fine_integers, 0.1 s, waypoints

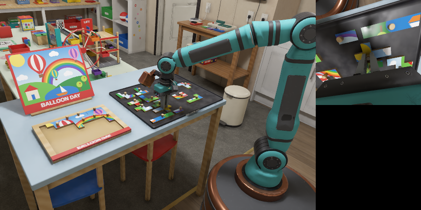R 339 471 808, 0 0 -100, -38 92 0, 11. Camera -649 838 1422, 82 -28 -50, -29 -96 6
33916,47125,80757,-6117,30771,-1,1060

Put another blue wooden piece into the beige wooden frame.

33909,47172,82319,-6023,30817,-43,0
